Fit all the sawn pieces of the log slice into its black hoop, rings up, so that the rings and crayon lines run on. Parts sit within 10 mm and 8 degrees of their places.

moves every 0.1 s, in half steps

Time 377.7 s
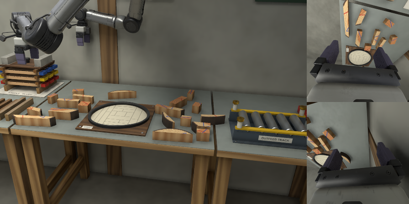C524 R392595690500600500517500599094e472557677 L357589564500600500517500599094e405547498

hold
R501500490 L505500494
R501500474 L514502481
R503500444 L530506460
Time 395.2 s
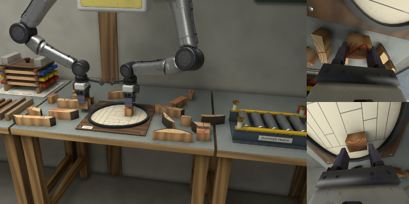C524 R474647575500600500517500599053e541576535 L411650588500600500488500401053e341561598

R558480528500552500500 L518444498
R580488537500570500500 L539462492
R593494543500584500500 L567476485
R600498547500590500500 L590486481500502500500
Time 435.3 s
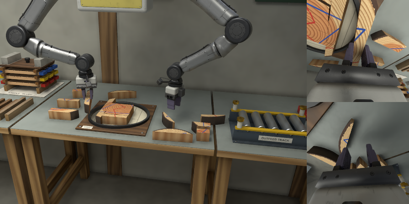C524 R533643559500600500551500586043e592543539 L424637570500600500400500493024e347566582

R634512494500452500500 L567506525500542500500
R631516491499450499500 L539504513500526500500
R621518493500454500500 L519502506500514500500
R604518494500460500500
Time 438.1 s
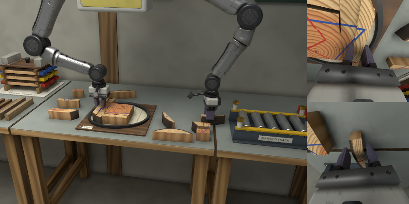C524 R574655557500600499501501600041e602532550 L436651573500600500401500517024e361575587

hold
hold
hold
hold
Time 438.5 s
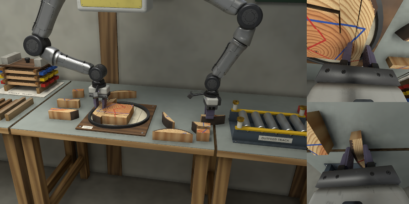C524 R574655557500600499501501600028e602532550 L436651574500600500401500517031e361575587

R500492500 L500492500
R500478500500500500490 L500478500
R500458500 L503470508500494500514
R501434499 L508470521500482500500
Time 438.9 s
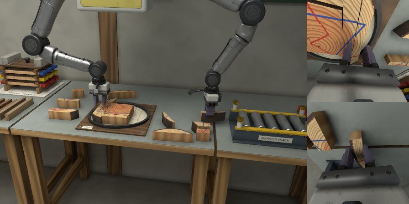C524 R573650557500600499501501600028e604528550 L436647574500600500401500515031e359575587

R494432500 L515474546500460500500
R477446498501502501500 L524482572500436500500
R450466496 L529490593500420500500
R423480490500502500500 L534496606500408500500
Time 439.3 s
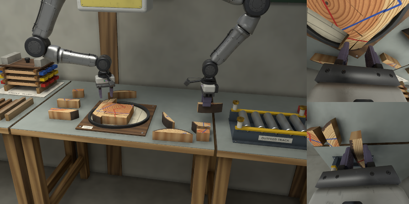C524 R566637556500600500502500600028e607520551 L441643592500600500407500463045e362576586

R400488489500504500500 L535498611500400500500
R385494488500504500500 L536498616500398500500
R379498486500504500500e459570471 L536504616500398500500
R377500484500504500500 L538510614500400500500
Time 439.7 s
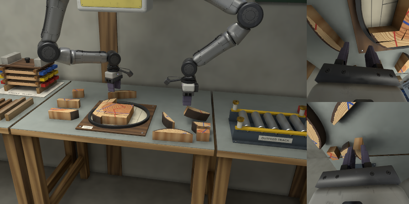C524 R544636553500600500505500600018e601532545 L448643614500600500451500413045e374581584

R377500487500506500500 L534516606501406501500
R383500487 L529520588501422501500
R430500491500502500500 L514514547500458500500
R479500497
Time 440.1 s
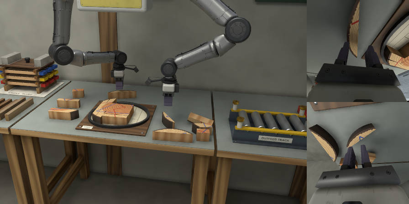C524 R521636551500600500508500600018e589546538 L454646632500600499504499400045e389585586

R503500500500500500503 L503500500
hold
hold
R500500500 L500500500500500500500
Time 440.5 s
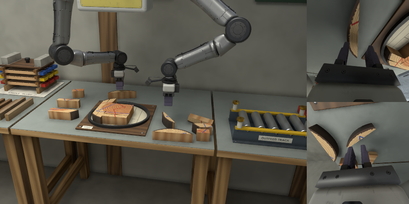C524 R522636551500600500508500600020e589546538 L454646632500600499504499400045e389585586

R503500500500500500540
R516504501501502501540
R534508504500506503535
R561512507502510504500
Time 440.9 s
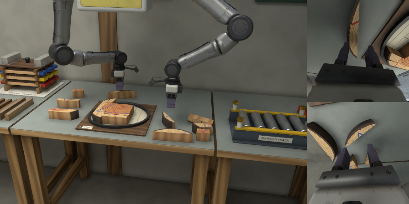C524 R527637551499600500511500599052e591543539 L454646632500600499504499400045e389585586

R584516511502514507500
R601518510502516507500
R610520512503516508500
R611520511502518510500
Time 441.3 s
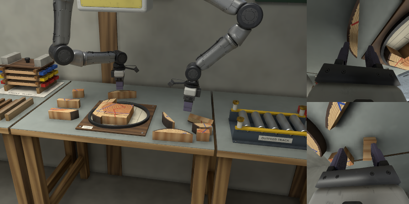C524 R546641554494600503521499598065e600532544 L454646632500600499504499400045e389585586

R608522511500518508500
R595524510500516508500
R576526509500512506500
R551520506500508503500
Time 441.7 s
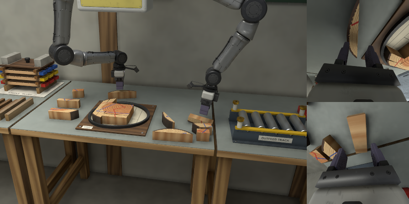C524 R569647556488599504533500594065e604525547 L454646632500600499504499400045e389585586

R529512504500504503500
R513506501
hold
hold
hold
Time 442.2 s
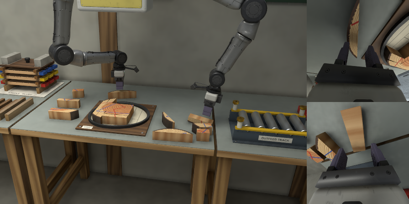C524 R571648556487599504534500594065e605525548 L454646632500600499504499400045e389585586

hold
R497504500
R496526502500502500500
R493548502
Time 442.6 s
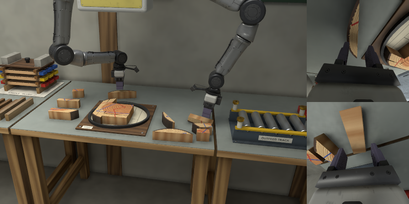C524 R571652556487599504535500594065e604528548 L454646632500600499504499400045e389585586

R492554503
R493548502
R496534502
R499522501
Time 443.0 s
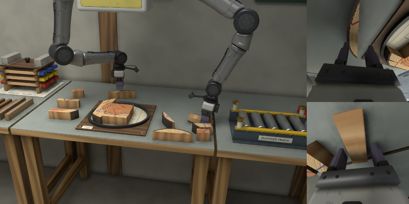C524 R569661557487599505535500594065e599537547 L454646632500600499504499400045e389585586

R499510501 L500500500
hold
R500500500
hold
R500500500500500500471 L500500500500500500486
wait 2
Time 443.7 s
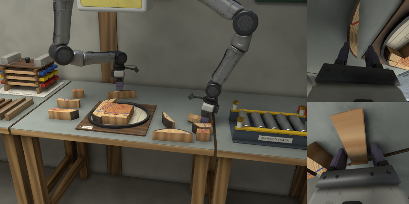C524 R569662557487599504535500594065e598538548 L454646632500600499504499400045e389585586

hold
hold
hold
hold
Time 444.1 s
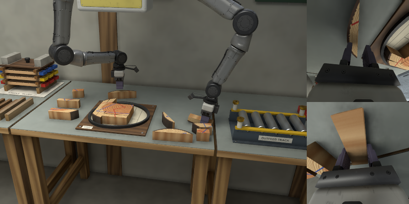C524 R569662557487599504535500594044e598538548 L454646632500600499504499400031e389585586

hold
R500498500
R503488500
R507472498 L500498500500502500523
R510448495 L500494500503506497500
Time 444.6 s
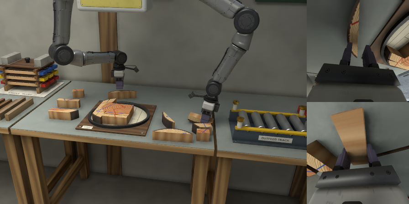C524 R570659557487599504535500594044e600535548 L454646632500600499503499400031e389585586

R507428495 L500488500507514493500
R493426505499504501500 L501478499511528488500
R477436514496508504500 L500466500515540486500
R451448528493516510500 L499458501516548482500
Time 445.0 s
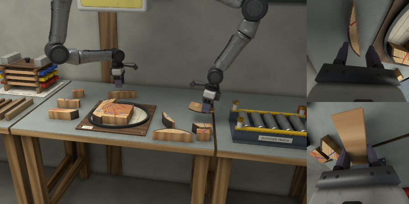C524 R568644558486599503538502593044e606523549 L454641632508599506484508402053e381583587

R431454538491524513500 L500456500519552479500
R416458546488528516500 L501454499520554478500
R409460548485530516500 L501452499520554478500
R405462552485532516500 L501452499519554476500
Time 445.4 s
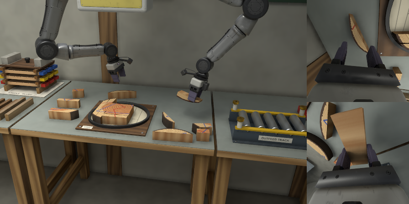C524 R551634567476597499555515582044e607523553 L455631631528595513449527418054e367578593

R405462552487532518500 L503454497517554478500
R407462553487532518500 L503454497519554479500
R409464553485532519500 L503452497520554478500
R407464553485532519500 L500452494520554478500
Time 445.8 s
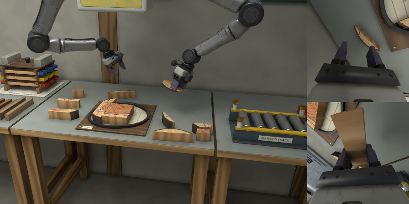C524 R531626579463593496570531564044e604530554 L455621631549587510427547450054e355571603

R407466553487532518500 L500452494520554478500
R407470553487532518500 L501452493517554478500e460460553
R407476553487532518500e461568511 L500452494517552478500
R407486553485532516500e452574511 L500458494517548481500
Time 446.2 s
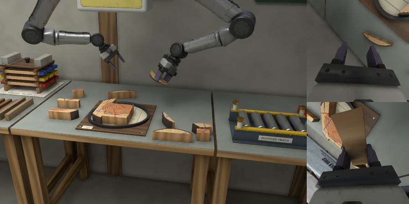C524 R510620590450586497578547542044e597544556 L455610629564576499424564488054e346562614

R408494555485532516500e443576510 L500466494515540484500
R408498555487532518500 L500478497509526490500
R408498555487534518500 L500486497505516494500
R408498555487534518500
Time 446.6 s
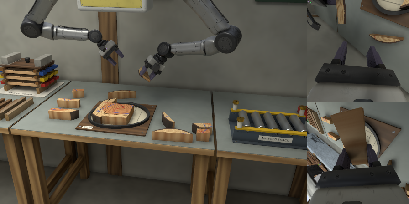C524 R492619601440580501579559519044e583560558 L455605628569571491429570509054e343557622

R409498553487532518500
R420498547488528513500
R436498539489522512500
R456498525495516509500
